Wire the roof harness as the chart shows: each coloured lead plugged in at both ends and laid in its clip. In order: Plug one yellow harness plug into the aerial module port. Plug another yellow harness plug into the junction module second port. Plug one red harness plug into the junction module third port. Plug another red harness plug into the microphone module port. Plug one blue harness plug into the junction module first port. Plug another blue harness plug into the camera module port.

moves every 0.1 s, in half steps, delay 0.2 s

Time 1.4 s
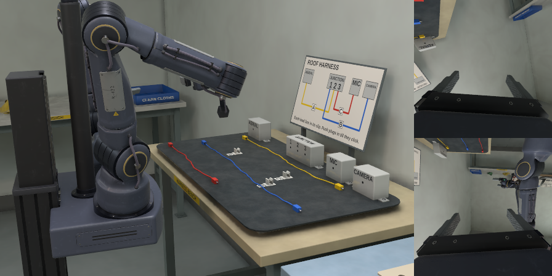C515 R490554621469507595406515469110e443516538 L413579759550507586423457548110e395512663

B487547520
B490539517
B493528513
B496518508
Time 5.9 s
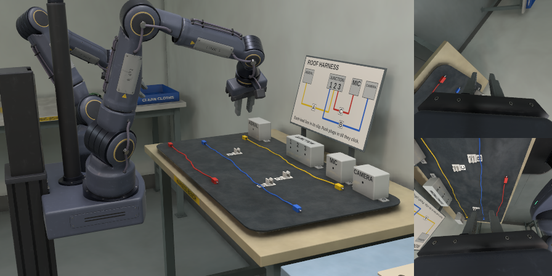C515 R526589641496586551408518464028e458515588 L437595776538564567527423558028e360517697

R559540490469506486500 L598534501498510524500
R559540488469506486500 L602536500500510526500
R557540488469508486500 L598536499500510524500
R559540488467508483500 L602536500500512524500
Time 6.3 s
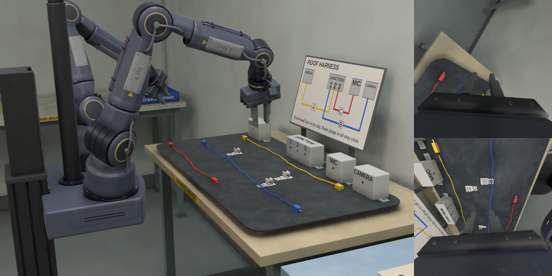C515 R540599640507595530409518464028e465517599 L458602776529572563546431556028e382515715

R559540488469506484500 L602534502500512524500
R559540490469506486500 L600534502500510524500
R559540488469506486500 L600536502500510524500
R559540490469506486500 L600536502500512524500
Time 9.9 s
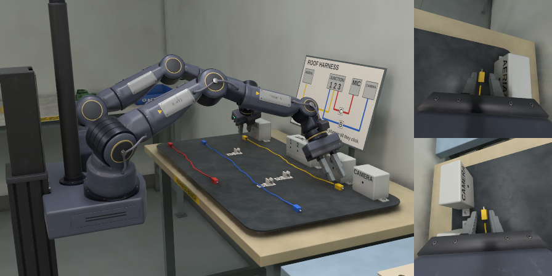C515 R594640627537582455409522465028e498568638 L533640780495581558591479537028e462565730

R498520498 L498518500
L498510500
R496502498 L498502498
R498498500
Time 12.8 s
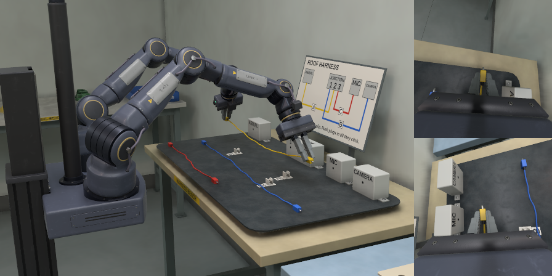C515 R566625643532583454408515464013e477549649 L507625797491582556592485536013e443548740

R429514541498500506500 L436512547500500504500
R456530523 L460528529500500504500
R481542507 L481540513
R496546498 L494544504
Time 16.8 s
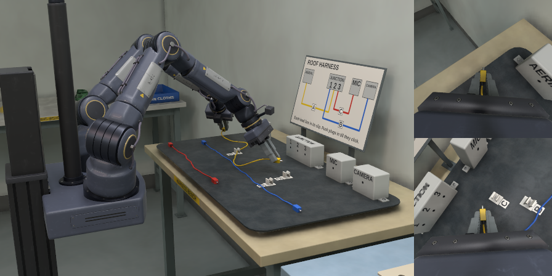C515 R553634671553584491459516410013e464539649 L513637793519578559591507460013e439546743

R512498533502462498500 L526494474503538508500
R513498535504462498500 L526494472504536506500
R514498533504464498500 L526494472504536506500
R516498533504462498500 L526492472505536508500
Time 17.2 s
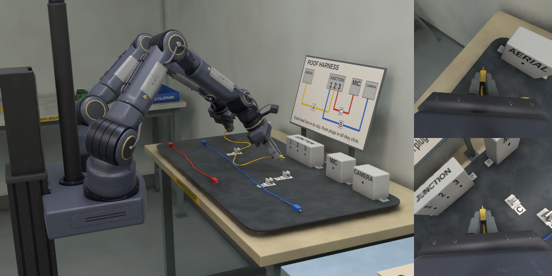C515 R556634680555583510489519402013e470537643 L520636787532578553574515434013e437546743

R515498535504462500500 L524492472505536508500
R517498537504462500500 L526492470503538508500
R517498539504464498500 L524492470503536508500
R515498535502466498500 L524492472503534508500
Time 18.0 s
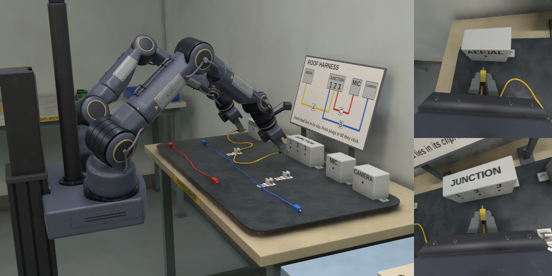C515 R564635694544582536534521409013e490544627 L531634778545580539535525410013e436548746

R502500500 L504500498
R500500500
L498498498
hold
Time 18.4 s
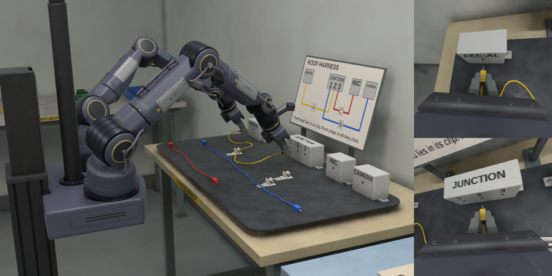C515 R564635695544582537535522409013e491545627 L532635778545580539535525410013e437549747

L500498500
R502496498 L504498502
R508496501 L510496505
R514498503 L514496507
R516498505 L517496507
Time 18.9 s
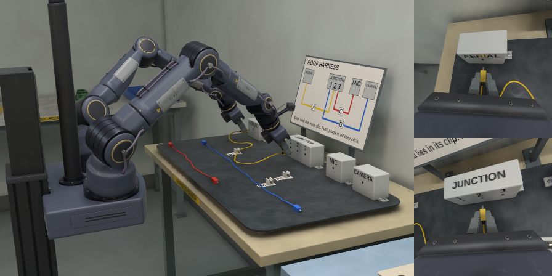C515 R565635695544582537535522409013e491546627 L533635778545580539535525410013e438550747

R516498505 L517496507
R516498503 L516496505
R514498503 L514498503
R514496505 L516498503
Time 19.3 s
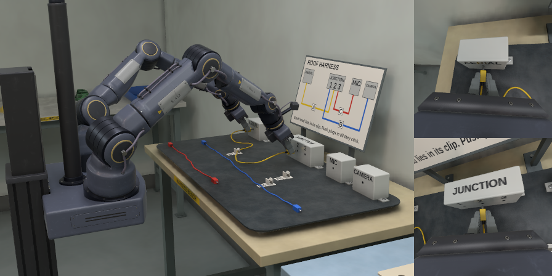C515 R569635697544582536535522409013e494549627 L536635780545581539535525410013e440553747

R518496505500500498500 L520498505502500498500
R521498508 L521498508
R521498508 L523498508
R519498507 L518496505
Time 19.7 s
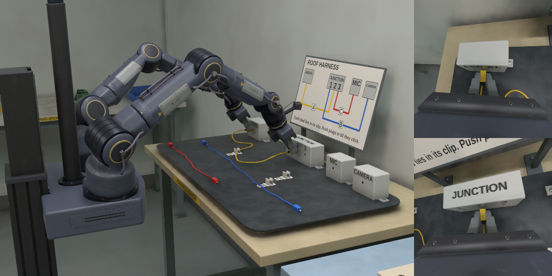C515 R571635697543583536535521409013e495551628 L538635781543581539535525410013e442556747

R512498503 L514498503
R506498500 L508498501
R498498498 L500498498
R494498498 L496498498
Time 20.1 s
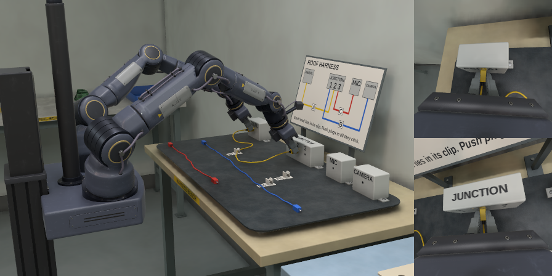C515 R571635697543583536535521409013e495552628 L538635781543581539535525410013e442556747

R492498495 L496498496
hold
hold
R496496498500500500500
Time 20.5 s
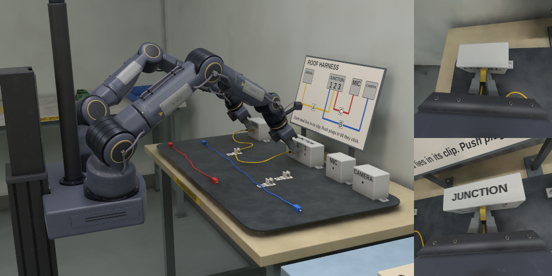C515 R571635697545582537535522409013e494550628 L538635781545580540535525410013e441555747

hold
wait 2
R496496498500500500515 L496496496500500500515
hold
hold
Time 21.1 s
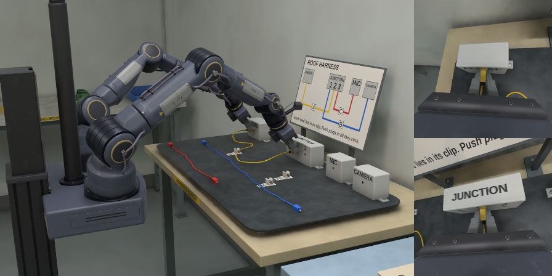C515 R571635697545582536535521409013e494550628 L538635781545580540535525410013e441554747

hold
hold
hold
hold
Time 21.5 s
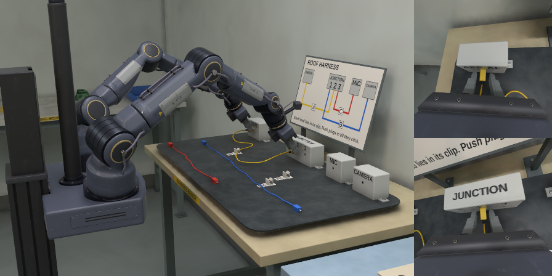C515 R571635697545582536535521409028e494550628 L538634781545580540535525410028e441554747

R488488493500504500500 L488488495500496500500
R475472488500508500500 L475472490500492498500
R455454481498516500500 L457452485500484496500
R444444474498524500500 L441444480498476494500
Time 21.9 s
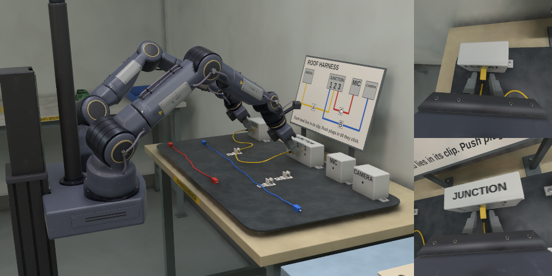C515 R568631696546582534531521407028e491546628 L535631780544580542539525411028e439551746

R438456469498532500500 L434456477499470492500
R440480465496536500500 L436480477499466492500
R445496464496536500500 L439496479497464492500
R447498464496536500500 L439500481497464492500
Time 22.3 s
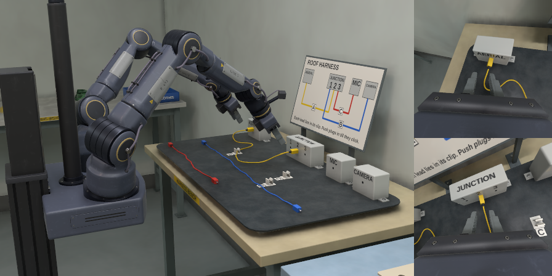C515 R556624690552582523512520403028e475534634 L523624776539578549557521421028e432539741

R443500462496538500500 L435500479497462492500
R443500462496538500500 L437500479497462492500
R443500462496538500500 L437502479499462492500
R445500462496538500500 L437500479499464490500
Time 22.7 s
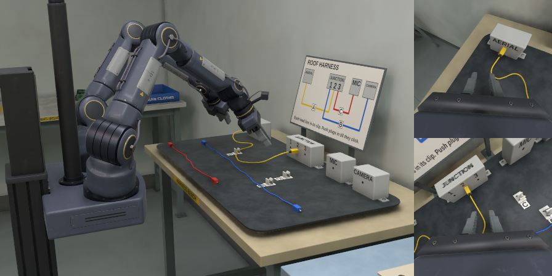C515 R543624682557582504481517403028e459530642 L508624771528577557580514442028e428533736

R445502462496538500500 L437500481497464490500
R445502464496536500500 L437500479497464492500
R443502464496536500500 L435502479497462492500
R445500462496536500500 L437502479499462492500
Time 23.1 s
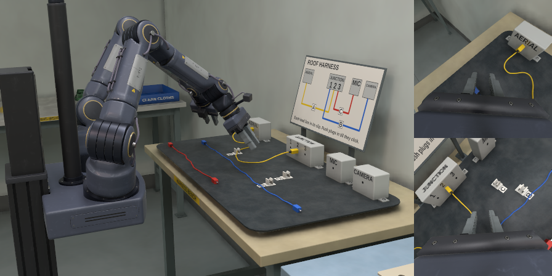C515 R532625675556582488458515410028e445531648 L496625768519576562592508462028e425529733

R441500461496538502500 L438502477499462492500
R443500462496538502500 L437500479497464492500
R445502464496536500500 L437500479497464492500
R443504464496536500500e473506508 L437502479497464492500
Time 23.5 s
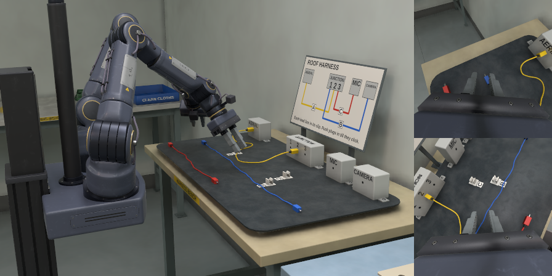C515 R519625666549581469433513427028e436532651 L481625763505577564600500492028e422526731

R443510464496538500500 L438510477497464492500
R443520462496538500500 L437520479499464492500
R443532462496536500500 L437532479499464492500
R445540464496534500500 L439540479497466492500
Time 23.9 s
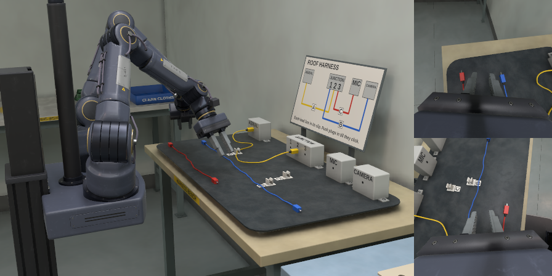C515 R506628659539580454415511448028e430534654 L467629759493578562598493520028e419525730

R460536469498526502500 L453536488498474494500
R476528472500516502500 L464528499498482496500
R490518477500508500500 L480518504
R499510484 L489508507500498500500
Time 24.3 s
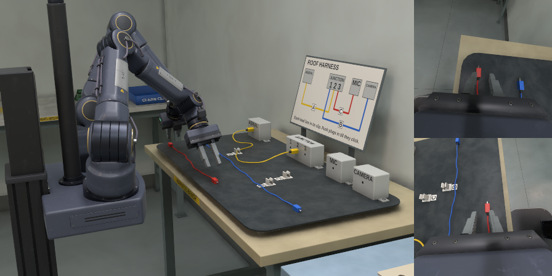C515 R499635653530579447408510462028e428538657 L459636758486579559593490536028e421526731

R501504490 L496502506
hold
hold
hold
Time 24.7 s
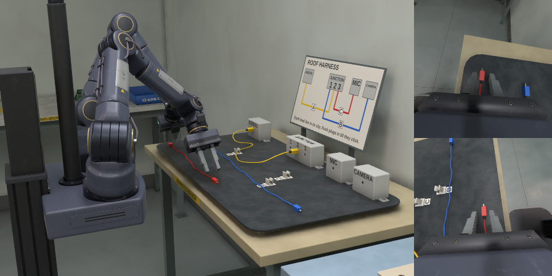C515 R499637651530579447408511463028e428538658 L458637759486579559593490537028e421526732

hold
R500498498 L500498496
R502498498 L502498496
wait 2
R498500498
hold
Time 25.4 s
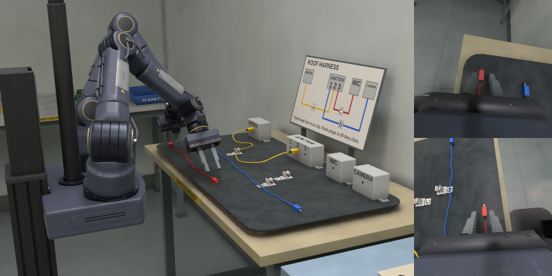C515 R500637651530579447408511463028e428538658 L458637759486579559593490536028e422527731

R500502496 L498502500
R501510490500502500500 L496508504
R503518484 L495516508500502500500
R503524484502502500500 L495522508
R501524488 L496522504
R500520494500502500500 L498518500
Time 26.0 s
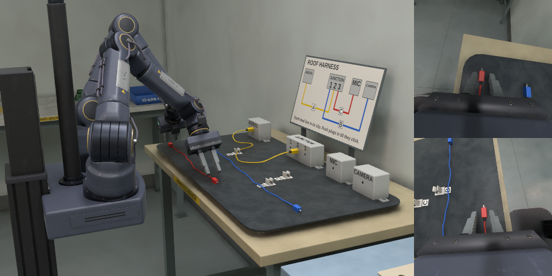C515 R500639649530579447407511464028e430540659 L457640761486579559593490536028e423528733

R498514496 L498514498
R498508498
hold
R500500498502500500472 L500500498500500500472
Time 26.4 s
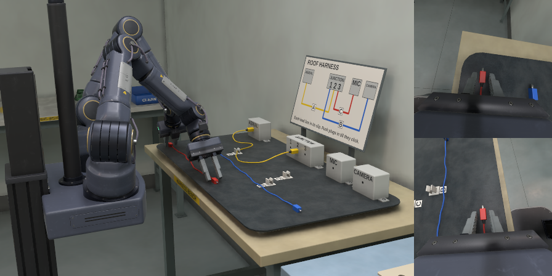C515 R500644649529579446407510465028e431542661 L457644761486579559593490536028e426530734

hold
hold
hold
hold
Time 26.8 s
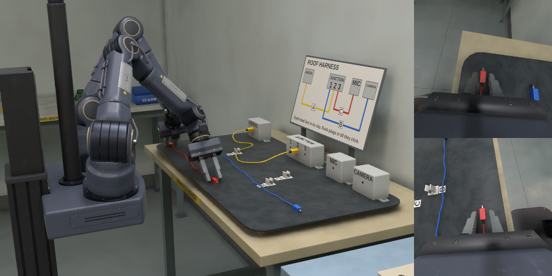C515 R500644648529580447407510465026e431542661 L457644761486579559593490536014e426530734

hold
hold
hold
R498488498 L498488498
R496474498 L496474498
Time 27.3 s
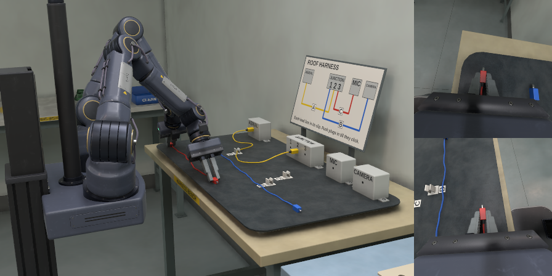C515 R500644649529580447407511465013e431542661 L457644761486579559593490536013e426530734

R492454497 L494452494
R492436493 L497436490
R507436486 L509436485
R528444478 L526444476
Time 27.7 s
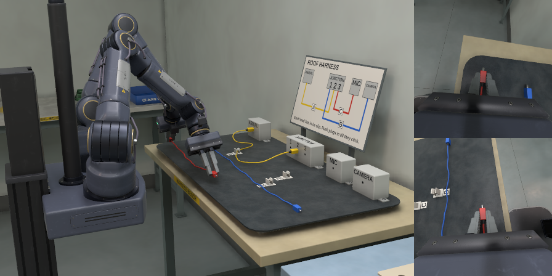C515 R500633648529580447407511465013e428536656 L457633760486579559593490536013e419525731

R555462464498500500500 L553462464
R574482453 L574482453
R586494446 L586494446
R590496445 L588496444
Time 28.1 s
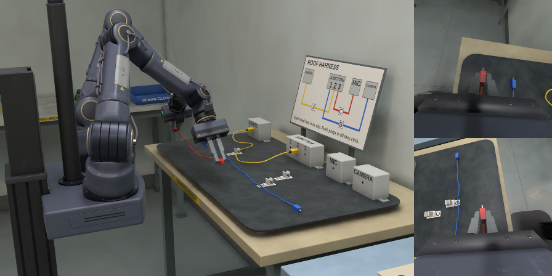C515 R513626640528579446407510465013e435532652 L470627752486579559593490536013e421524728

R591498443 L588496444
R593498443500498498500 L592498445
R595498443 L595498443
R592496445 L591498443
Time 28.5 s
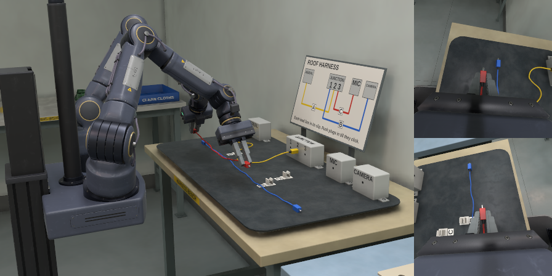C515 R530626630529579446407510465013e450534650 L487626742486579559593490536013e437530725

R590496445 L588498444
R593498443 L592498445
R593498443500498500500 L592498445
R592498445 L590498445
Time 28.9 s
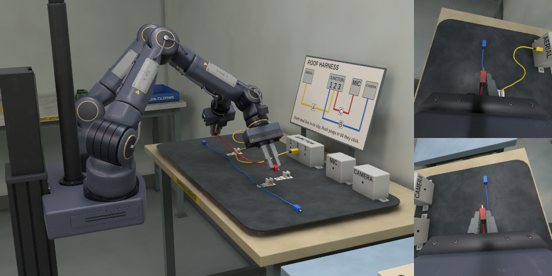C515 R553626617529580447407510465013e467537645 L510626729485579559593490536013e452539717

R592498445 L590498445
R588500446 L590500447
R578504452 L580504454
R565512459 L563514463
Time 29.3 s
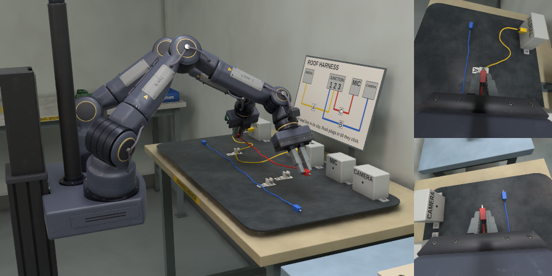C515 R571626606529580447407510464013e483544637 L527626718485579559593490536013e465552706

R540528475 L538528481
R517540487 L514542495
R502542496 L502542502
R498538500 L498538504500500498500
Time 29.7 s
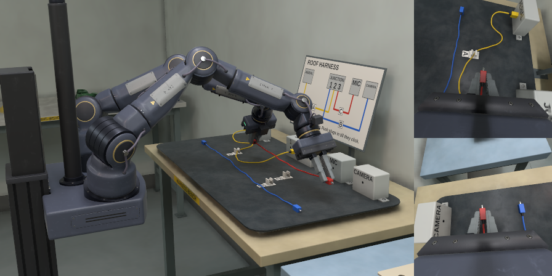C515 R581633600529580447407510464013e492551633 L537634713486579559593490536013e472563699

R498534500 L496534502
R498530500 L496532502
R496526500 L498526500
R496520502 L498520500
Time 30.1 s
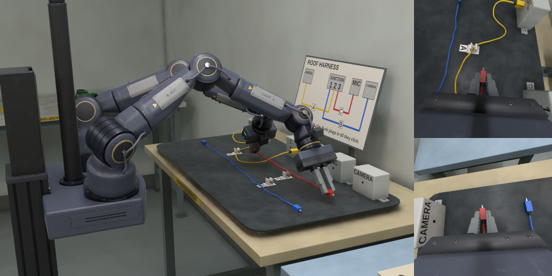C515 R581641600529580447407510464013e494556634 L537641713486579559593490536013e474567699

R496512504 L498512498
L498504496
R496498506 L500500494
R496498506
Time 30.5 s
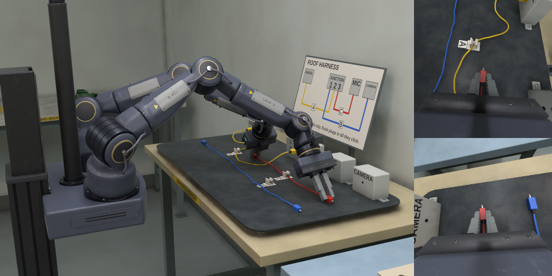C515 R580643600529580447407510464013e495558635 L537644712486579559593490536013e474569699

L498498498
hold
hold
hold
hold
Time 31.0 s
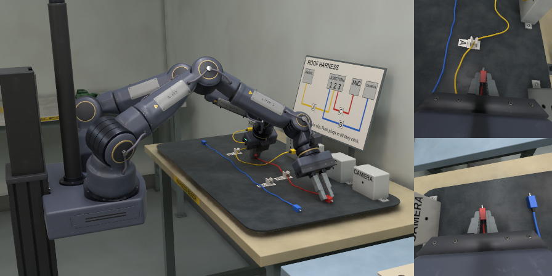C515 R580643601529580447407510464013e495558636 L537644712486579559593490536013e475569698

R496496502 L496500502
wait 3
R498498502500496500500 L500496500500502500500
R498496506500492500500 L502494496500508498500
R499494512500486500500 L505488492500514498500
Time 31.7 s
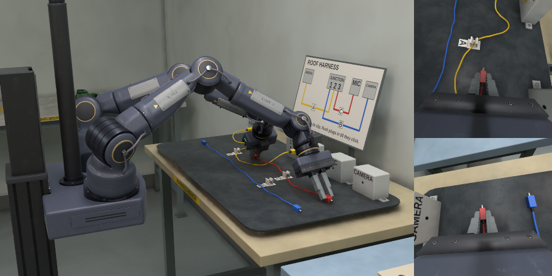C515 R580643601529580447407510464013e494557636 L537644712486579559593490536013e475569698

R501492516500480498500 L509484491498520498500
R500490520500472498500 L515480487498528496500
R502488526500468500500 L517478483498534496500
R502488528500464500500 L519476481498536496500
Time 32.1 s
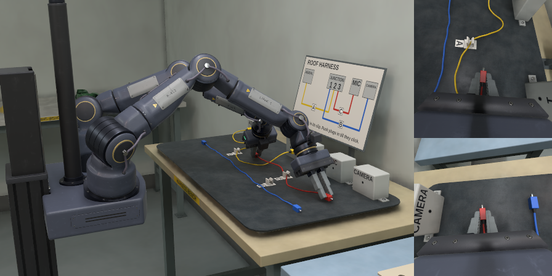C515 R581642605538579452414511450013e492553636 L540641710497580560597488521013e473564699

R502488528500464500500 L519476481498536496500
R502488530500462500500 L519476481498538496500
R502490530500464500500 L519478481498536496500
R502490528500464500500 L521482482496536496500
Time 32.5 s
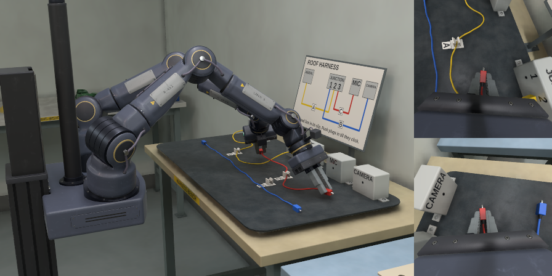C515 R581640610548579462428510431013e489547633 L544637706513580558599486497013e469557701

R502492530500462500500 L522484478496538496500
R500494530500462498500 L520486477498538496500
R500494532500462498500 L520490477498538494500
R497494534500462500500 L522492478498538494500
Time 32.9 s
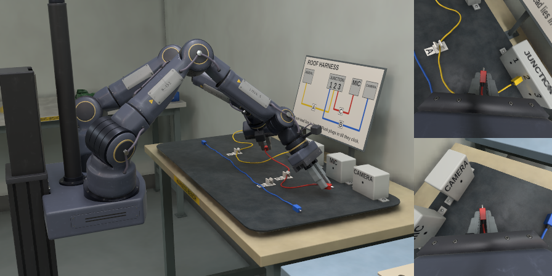C515 R582639616556579477450510414013e488542628 L549633702531581551594483471013e466553705

R498494532500464500500 L520494477498536496500
R500496532502462500500 L520494475496538496500
R498496532502462500500 L520494475496538496500
R497494534500462500500 L522496476498536496500
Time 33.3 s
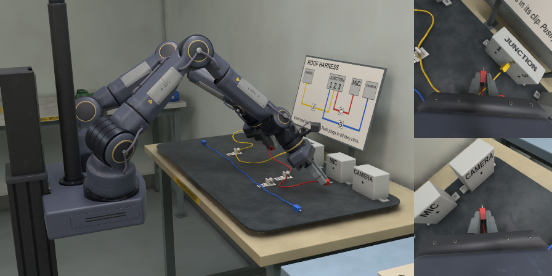C515 R582638624561579493477510403013e489538619 L554632697546580539581479446013e464550709

R497494536500462500500 L522496474498536496500
R497494538500464500500 L522502472498536496500
R497492542500462500500 L524506468496538496500
R494492548500462500500 L527514464496538496500
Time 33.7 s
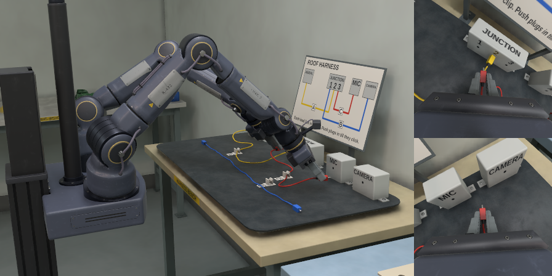C515 R582637632560579513508510401013e492538606 L559631691558579521560476424013e463552713

R496490548502464500500 L529518464498536496500
R499492538502474500500 L526516472498528496500
R504496528500482500500 L521514482498520496500
R505500516500490500500 L514508495
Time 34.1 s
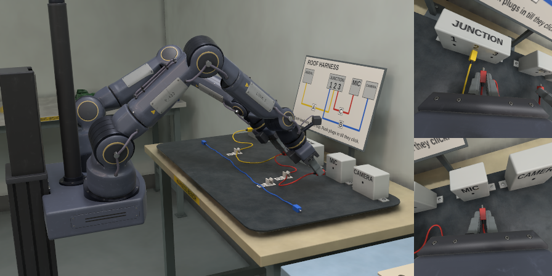C515 R582636641555579526531510405013e496541594 L565635684563577506540474412013e466558716

R506502506 L508504501
hold
R498500502
L498498502
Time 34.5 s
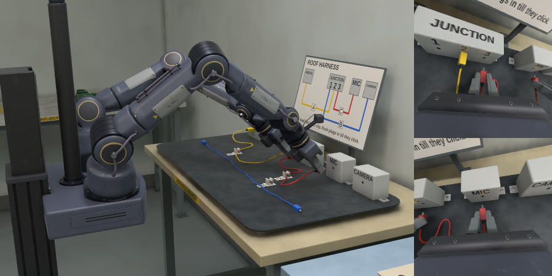C515 R584636644553579530536510407013e498544593 L568637683564577501535473410013e467561716

hold
hold
R502498502 L502496502
R508498503 L506494504
R514496503 L512494507
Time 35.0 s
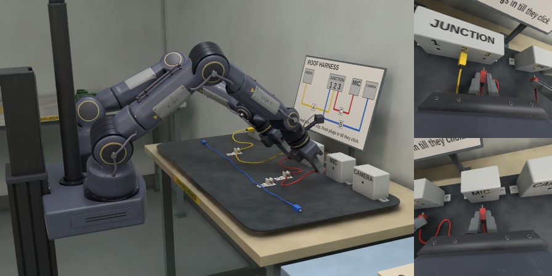C515 R584636644553579530536510407013e498544593 L569636683564577501535473410013e467561716

R516494505500502500500 L515494509500500502500
R516496505 L515494509
R514498507 L514496507
R514498505 L512496507
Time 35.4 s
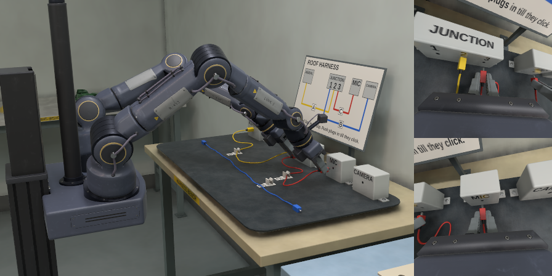C515 R587636645553579529536510407013e500546594 L572636685563577501535473410013e468564716

R512496505 L512496507
R514498507 L512498507
R516498507 L514496507
R519498509 L517496507
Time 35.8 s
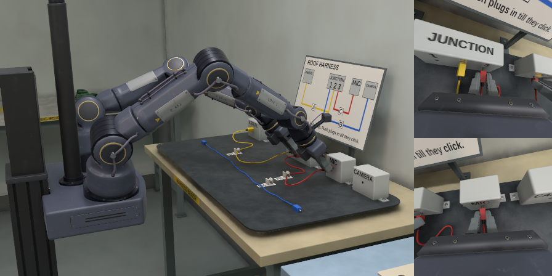C515 R590636646553580529535510407013e501548594 L574636685563578501535473410013e469566716

R523498510 L521496510500500496500
R519498509 L521496510
hold
R512498505 L508496505
